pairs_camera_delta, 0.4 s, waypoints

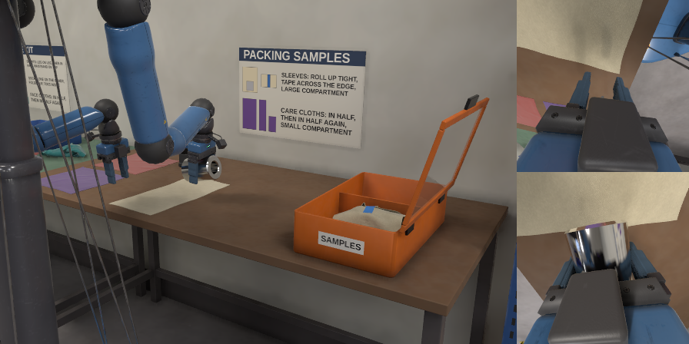R -187 11 1726, -4 93 38, 48 -31 82, 84. L -458 16 1702, 7 92 38, -57 35 -74, 44. Base. Camera 560, 0 -96 -27

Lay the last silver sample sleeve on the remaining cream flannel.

R: position x=-90 y=+5 z=+96 rotation rx=+2.6 ry=+2.1 rz=+14.0 grip=-10 | L: position x=-1 y=-1 z=+0 rotation rx=+0.0 ry=+0.0 rz=-0.1 grip=+1 | base forward=+0 left=+0 turn_left=+0.0
